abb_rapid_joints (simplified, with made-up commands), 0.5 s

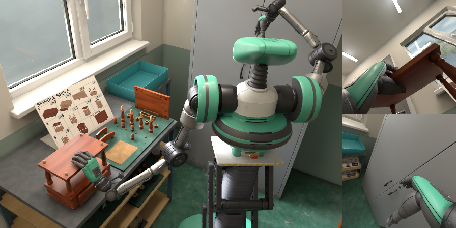R joints 113 37 -74 79 -103 94 -140, 556 -168 571, 0 0 -100, 100 0 0, 96, tips 15 -12 123, 21 106 124, 4 106 125, -13 107 122, -28 104 102. L joints -2 14 118 61 132 -78 -122, -27 745 210, 56 83 2, -2 4 -100, 11, tips 16 -29 128, 28 -55 124, 4 -55 124, -13 -55 121, -27 -54 108. Torso joints 365. Base. Camera -993 400 1112, 82 -5 -57, -4 -100 3
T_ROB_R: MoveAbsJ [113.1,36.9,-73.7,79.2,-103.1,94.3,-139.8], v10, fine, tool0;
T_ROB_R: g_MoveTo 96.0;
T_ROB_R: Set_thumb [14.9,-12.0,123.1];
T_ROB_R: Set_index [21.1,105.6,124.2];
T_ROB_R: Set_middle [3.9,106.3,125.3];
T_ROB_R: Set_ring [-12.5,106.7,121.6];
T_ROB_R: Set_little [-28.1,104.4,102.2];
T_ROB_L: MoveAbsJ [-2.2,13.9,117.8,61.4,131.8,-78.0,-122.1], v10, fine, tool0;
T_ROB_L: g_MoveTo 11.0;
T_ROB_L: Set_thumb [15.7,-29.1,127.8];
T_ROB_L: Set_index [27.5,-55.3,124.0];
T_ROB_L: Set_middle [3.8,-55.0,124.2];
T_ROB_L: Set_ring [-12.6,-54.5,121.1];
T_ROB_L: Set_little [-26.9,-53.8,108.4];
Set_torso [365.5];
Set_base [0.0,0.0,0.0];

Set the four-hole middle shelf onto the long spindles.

T_ROB_L: MoveAbsJ [-2.1,12.0,118.3,63.7,132.1,-78.2,-121.1], v30, fine, tool0;
T_ROB_L: g_MoveTo 27.3;
T_ROB_L: Set_thumb [15.6,-22.4,124.8];
T_ROB_L: Set_index [26.5,-68.1,125.0];
T_ROB_L: Set_middle [3.8,-67.8,125.2];
T_ROB_L: Set_ring [-12.6,-66.5,121.0];
T_ROB_L: Set_little [-26.8,-63.8,109.4];
